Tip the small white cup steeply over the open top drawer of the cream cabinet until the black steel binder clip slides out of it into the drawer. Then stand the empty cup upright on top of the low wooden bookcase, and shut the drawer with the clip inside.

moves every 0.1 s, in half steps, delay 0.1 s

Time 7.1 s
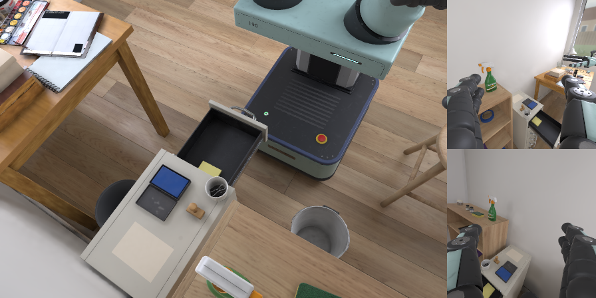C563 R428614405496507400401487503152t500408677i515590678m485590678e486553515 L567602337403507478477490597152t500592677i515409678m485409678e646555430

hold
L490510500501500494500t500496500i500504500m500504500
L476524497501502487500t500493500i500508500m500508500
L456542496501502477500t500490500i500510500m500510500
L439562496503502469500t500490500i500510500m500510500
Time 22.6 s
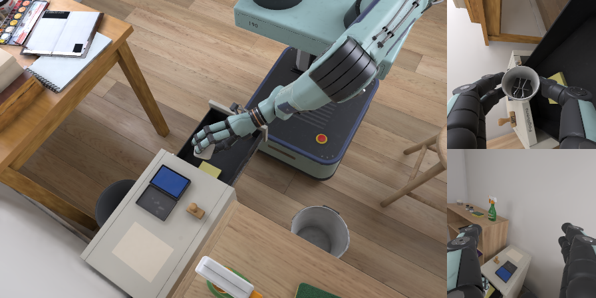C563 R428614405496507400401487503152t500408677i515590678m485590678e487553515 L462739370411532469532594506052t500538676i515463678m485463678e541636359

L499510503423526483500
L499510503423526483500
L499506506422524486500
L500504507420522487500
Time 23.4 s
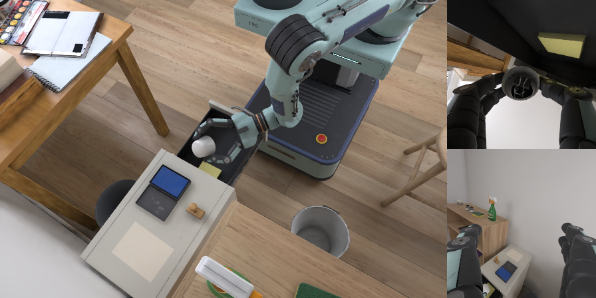C563 R428614405496507400401487503152t500408677i515590678m485590678e487553515 L462740373406517472533538414052t500538676i515463678m485463678e524640378

L501478512462502502500e490514517
L500480510479500505500
L501488504491498504500
L501494502
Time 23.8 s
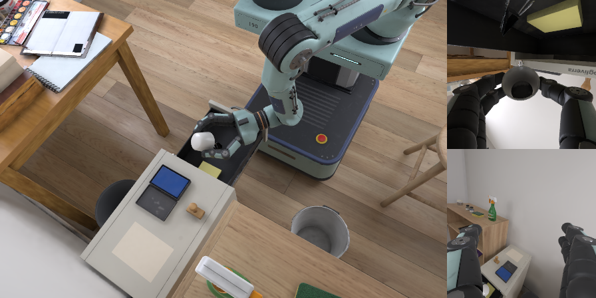C563 R428614405496507400401487503152t500408677i515590678m485590678e487554515 L462736375405508470530510405052t500538676i515463678m485463678e522643381

hold
hold
hold
hold
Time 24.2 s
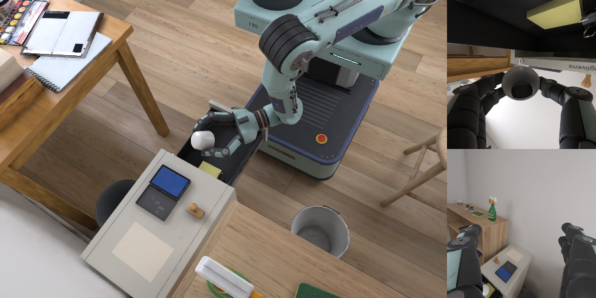C563 R428614405496507400401487503152t500408677i515590678m485590678e487554515 L462735375405507469531509405052t500538676i515463678m485463678e522643381

hold
hold
hold
L500474490512494506500
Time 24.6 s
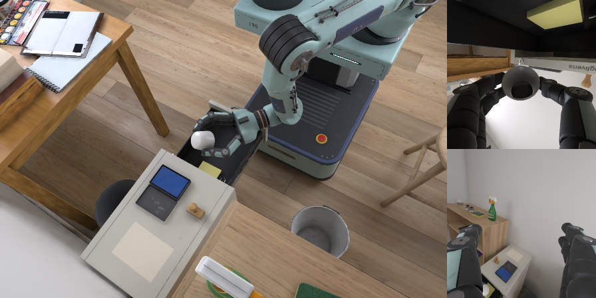C563 R428614405496507400401487503152t500408677i515590678m485590678e487554515 L462735375405507470531509405052t500538676i515463678m485463678e522643381

L504444478527484511500
L511414463547476519500
L514396454564470526500
L519390443574470534500
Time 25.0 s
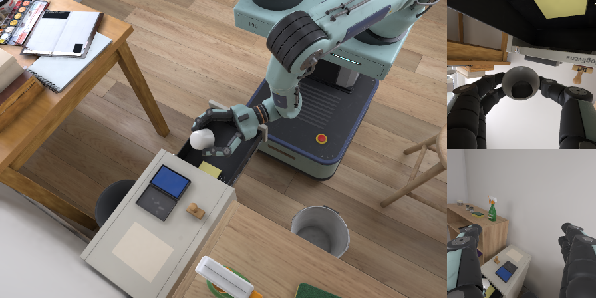C563 R428614405496507400401487503152t500408677i515590678m485590678e487554515 L463725371408506461539529412052t500538676i515463678m485463678e527635374

L521394442575472538500
L525402441575472541500
L525408441574472544500
L525412441572474545500e591440456
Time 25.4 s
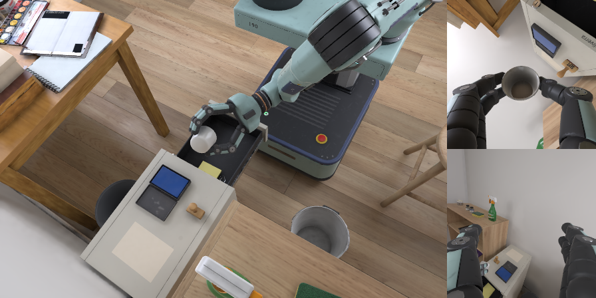C563 R428614405497507400401487503152t500408677i515590678m485590678e487554515 L468703359416509446540578452052t500538676i515463678m485463678e546618360

L526416439571474546500
L527418437570474549500
L529424436569474550500
L528426435567472551500
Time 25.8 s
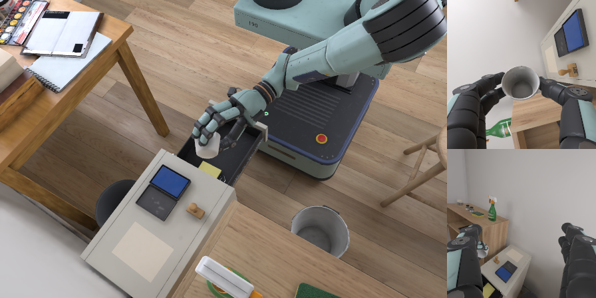C563 R428614405496507400401487503152t500408677i515590678m485590678e486553515 L474684344425515435509599512052t500538676i515463678m485463678e571604351

L528428432567472551500
L530432431565470552500
L531434430564468553500e587468496
L531438425564466553500e580474500
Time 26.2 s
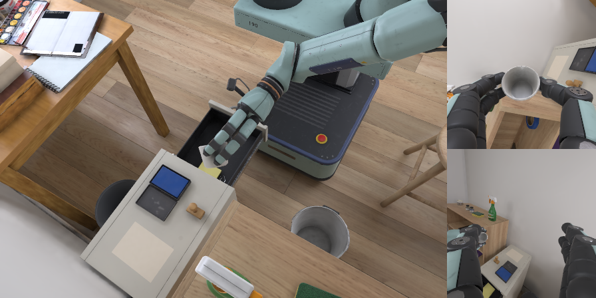C563 R428614405497507400401487503152t500408677i515590678m485590678e486553515 L480671331432521429472582550052t500538676i515463678m485463678e585597350

L533442421562464552500e578474504
L536446414561462550500e572476509
L537452409560460548500e563478510
L538466396557460536500e551482511
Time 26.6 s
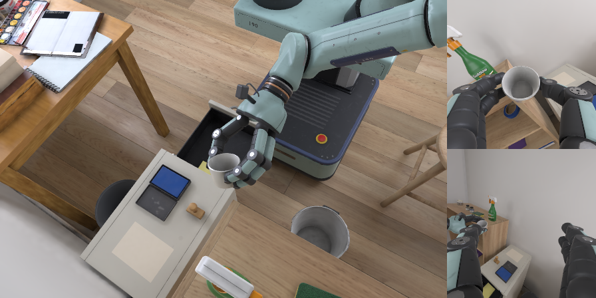C563 R428614405496507400401487503152t500408677i515590678m485590678e486553515 L487659315442531425433535566052t500538676i515463678m485463678e601592350

L537482389551464521500e533486509
L532504392539474504500e513498501
L524522408529484492500e495508493
L515534431521490488500e485518489
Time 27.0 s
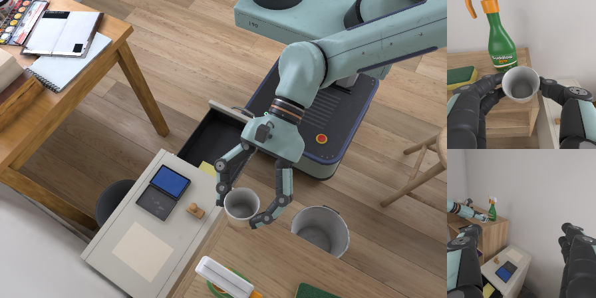C563 R428614405496507400401487503152t500408677i515590678m485590678e486553515 L495655293455550426415500552052t500538676i515463678m485463678e609589352

L508532455515494490500e484520487
L504520478508496494500
hold
hold
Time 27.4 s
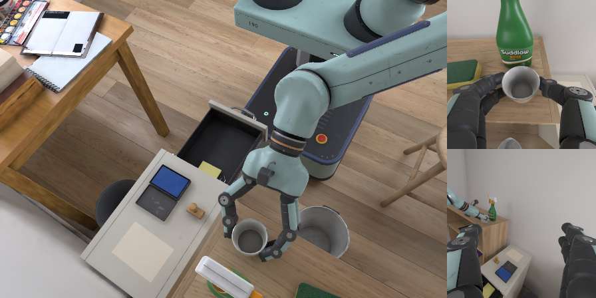C563 R428614405496507400401487503152t500408677i515590678m485590678e487553515 L497662282462561430412500547052t500538676i515463678m485463678e606593349

hold
L500502500
L500506500
L500508500
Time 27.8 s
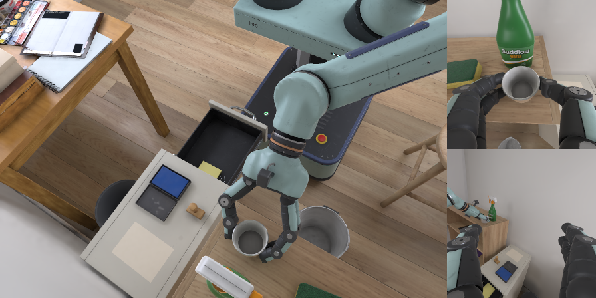C563 R428614405496507400401487503152t500408677i515590678m485590678e487553515 L497663282463561430412500547052t500538676i515463678m485463678e606593349

L500508500502500499500
L500508500
L501510502
L500500500
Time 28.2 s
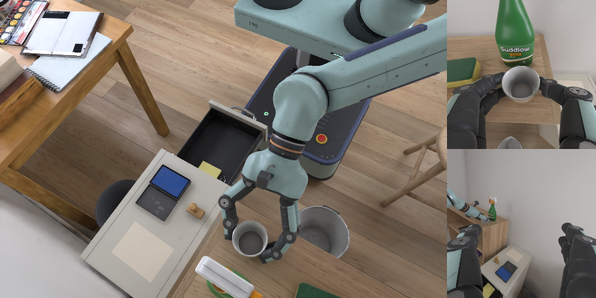C563 R428614405496507400401487503152t500408677i515590678m485590678e486553515 L497664282463561430412500547052t500538676i515463678m485463677e605593349

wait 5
Lt500493499i500506499m500506500
Lt500498500i500502500m500502500
Lt500501500i500499500m500499500
hold
L500500500i500499500m500499500
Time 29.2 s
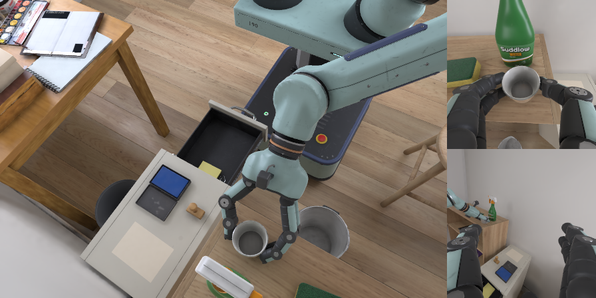C563 R428614405496507400401487503152t500408677i515590678m485590678e487553515 L497663282463562431412500547055t500539676i515462678m485462678e605593349

Lt500501500i500499500m500499500
Lt500503500i500497500m500497500
Lt500507500i500494500m500494500
Lt500505500i500495500m500495500
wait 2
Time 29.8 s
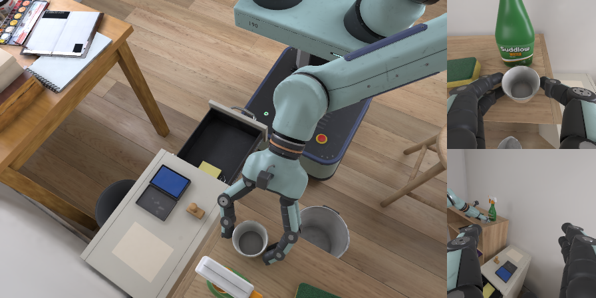C563 R428614405496507400401487503152t500408677i515590678m485590678e487553515 L497663282463562431412500547067t500545676i515456678m485456678e605593349

hold
L506492508t500504500i500496500m500496500
L511484519t500507500i500493500m500493500
L518470534t500510500i500490500m500490500
L524460549t500511500i500489500m500489500
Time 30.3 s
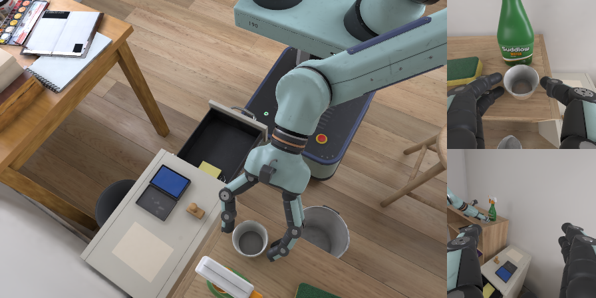C563 R428614405496507400401487503152t500408677i515590678m485590678e486553515 L498661285463562431412500547076t500550676i515451678m485451678e606591350

L526462572509498496500t500511500i500489500m500489500e521448541
L522474594516496491500t500511500i500489500m500489500e511448544
L514496607518496490500t500511500i500489500m500489500e497456538
L507516612516496491500t500511500i500489500m500488500e487466531
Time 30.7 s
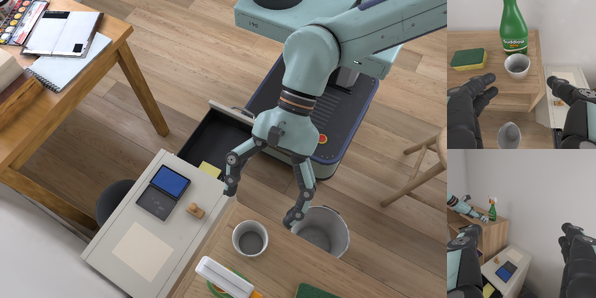C563 R428614405496507400401487503152t500408677i515590678m485590678e486553515 L503655304466568435411499546107t500566677i515436678m485436678e610579360

L504532611516498491500t500512500i500489500m500488500e482478523
L501540611514498493500t500511500i500489500m500489500e475484517
L499544608512498492500t500511500i500489500m500489500e470488513
L498548606510500493500t500507501i500489500m500489500e465492509
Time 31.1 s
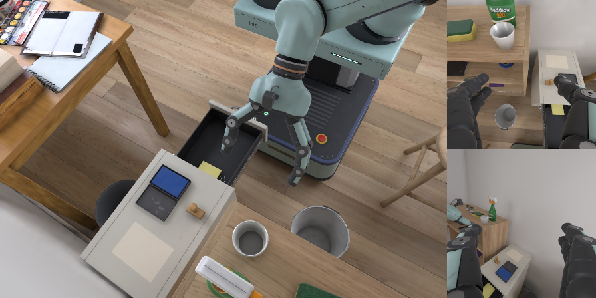C563 R428614405496507400401487503152t500408677i515590678m485590678e486553515 L504661324470574440410499544133t500579677i515424679m485423678e608575364

L497552604511500495500t500510500i500489500m500489500e460498506
L497554604511500495500t500505501i500492500m500492500e455502502
L496556603509500496500t500506500e448506502
L495558601509500496500e442510501
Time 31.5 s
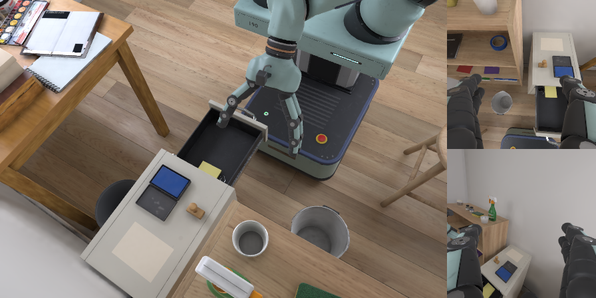C563 R428614405496507400401487503152t500408677i515590678m485590678e486553515 L504672346473579445410500544152t500589677i515410678m485409678e600574365

L495560598508502494500e436514498
L495562598508502494500e430518500
L496566596509502496500e423522502
L494568594509502496500e420528504
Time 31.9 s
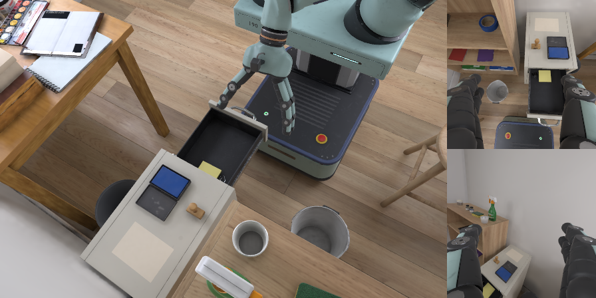C563 R428614405496507400401487503152t500408677i515590678m485590678e487553515 L503687370475583451411500545152t500592677i515410678m485409678e582578366

L493570592509502496500e414532506
L492572591509502496500e410538511
L493574588509502496500e410544514
L493578585509502496500e409552517
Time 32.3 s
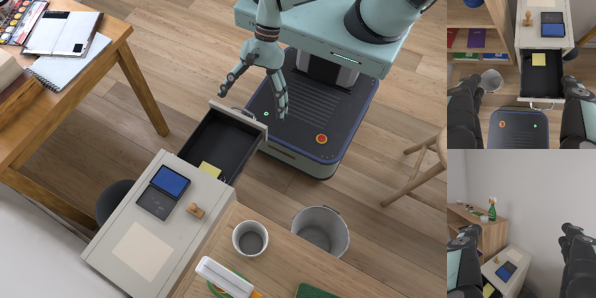C563 R428614405496507400401487503152t500408677i515590678m485590678e486553515 L501700386477586455411500546152t500592677i515410678m485409678e568583367

L494580582507504495500e409558519
L491582579508504497500e411564523
L491588575509504496500e416570522
L490592570509504496500e422576520
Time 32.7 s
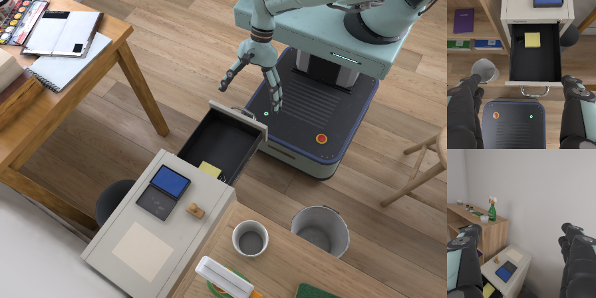C563 R428614405496507400401487503152t500408677i515590678m485590678e487553515 L500720405479590461412500548152t500592677i515410678m485409678e544599373

L490596563509504496500e429586517
L492600555509506496500e440592512
L490604541509506496500e452598504
L490606531509506496500e465600492
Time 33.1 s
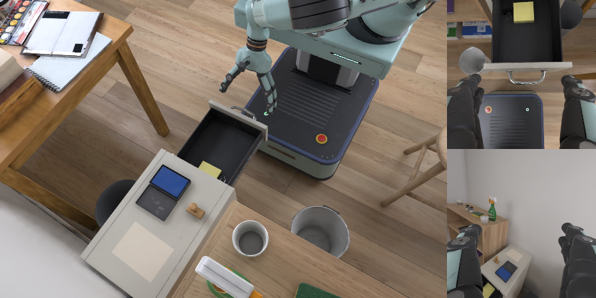C563 R428614405496507400401487503152t500408677i515590678m485590678e487553515 L497741417481592467414500551152t500592677i515410678m485409678e530618377

L491590516509506496500
L495568503508504497500
L496538498
hold
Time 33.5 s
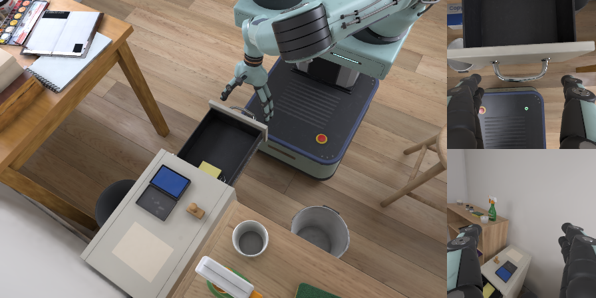C563 R428614405496507400401487503152t500408677i515590678m485590678e487553515 L496756419483594472415500553152t500592677i515410678m485409678e527631375

hold
L502498499
hold
hold
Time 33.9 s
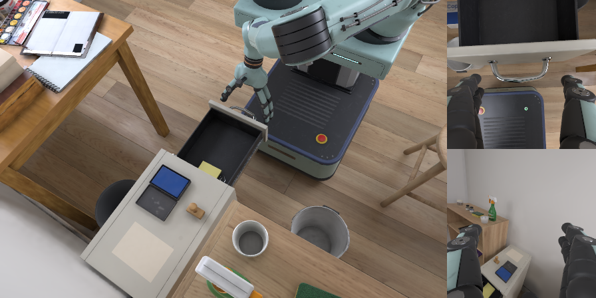C563 R428614405496507400401487503152t500408677i515590678m485590678e486553515 L496756419482594472415500553152t500592677i515410678m485409678e527632375

L490500482497502502500
L478500464493502505500e510504486
L462500441490500507500e514504481
L452500427488500508500e515502480
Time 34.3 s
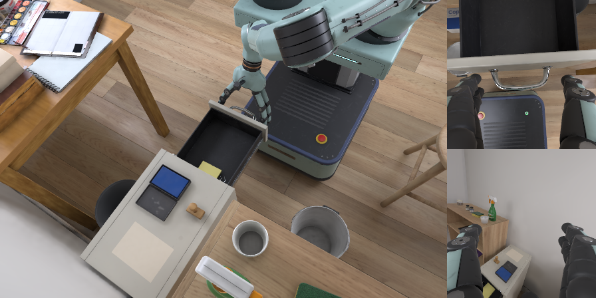C563 R428614405496507400401487503152t500408677i515590678m485590678e487553515 L493756414480593469416500554152t500592677i515410678m485409678e528632374

L445500414484500509500e514502481
L445500414484502509500e514506481
L446500416484502509500
L446500416485502510500
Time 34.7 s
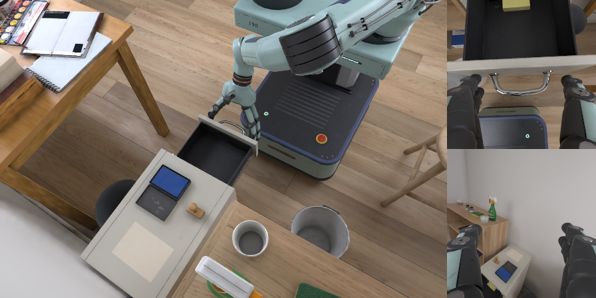C563 R428614405496507400401487503152t500408677i515590678m485590678e486553515 L482757397476589461415500552152t500592677i515410678m485409678e531633370

L446500416485502510500i500499499e511508485
L449500416484504509500e510516486
L447500417482504510500e508518487
L449500419482502510500e504516492
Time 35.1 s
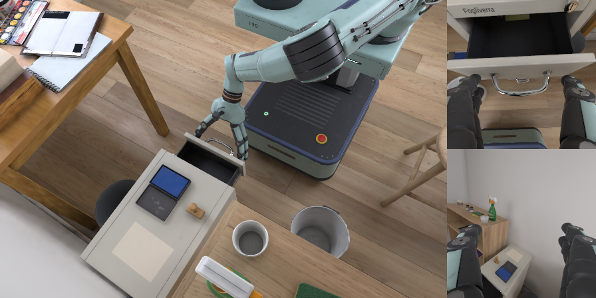C563 R428614405496507400401487503152t500408677i515590678m485590678e487553515 L470757378469581451415500553152t500592677i515409678m485409678e533636367

L457500430486502507500e504518492
L465500446490502507500i500501500e504516492
L477500463492502506500
L485500474i500501501
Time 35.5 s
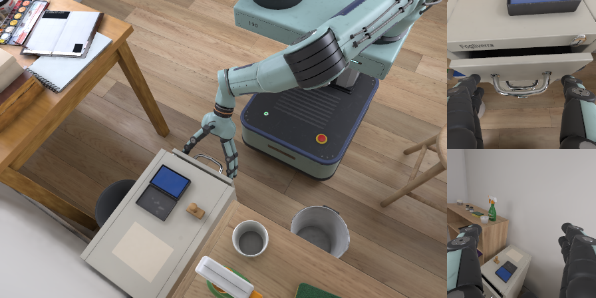C563 R428614405496507400401487503152t500408677i515590678m485590678e486553515 L462756366465576445415500553152t500592677i515409677m485409678e534639366

L492502488
hold
hold
hold
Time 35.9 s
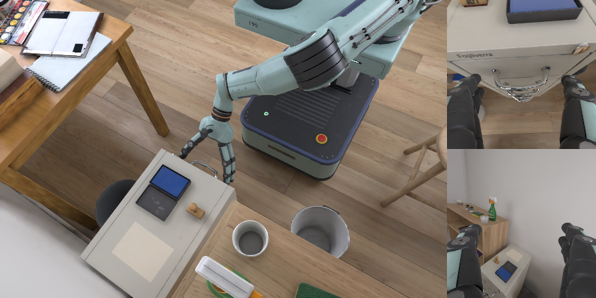C563 R428614405496507400401487503152t500408677i515590678m485590678e486553515 L461757364464575444415500553152t500592677i515410678m485409678e534640366

hold
L513486518
L525470539
L532446553
L532430553e502436513
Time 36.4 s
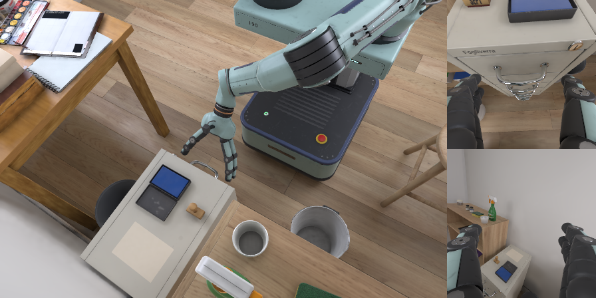C563 R428614405496507400401487503152t500408677i515590678m485590678e486553515 L464752369464575444416500554152t500592677i515410678m485409678e533633367

L526430541e507440510
L515444526
L507468510
hold
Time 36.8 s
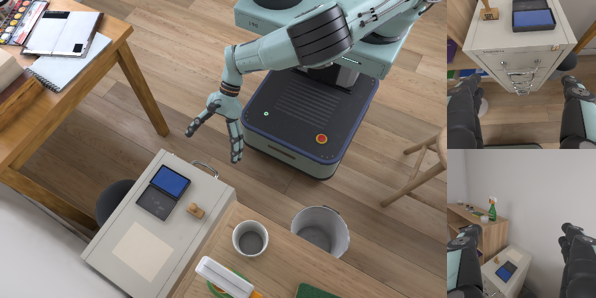C563 R428614405496507400401487503152t500408677i515590678m485590678e486553515 L469740376464575444416500554152t500592677i515410678m485409678e535623369

hold
hold
hold
hold
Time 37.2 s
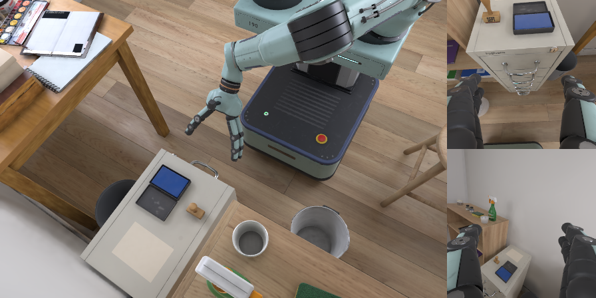C563 R428614405496507400401487503152t500408677i515590678m485590678e487553515 L469739376464575444416500554152t500592677i515410678m485409678e534623369

hold
hold
hold
hold
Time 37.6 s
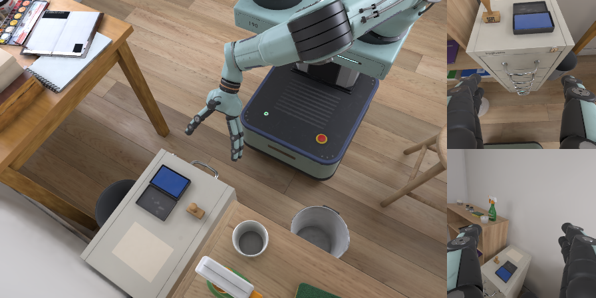C563 R428614405496507400401487503152t500408677i515590678m485590678e487553515 L469739376464575444416500554152t500592677i515410678m485409678e534623369

done
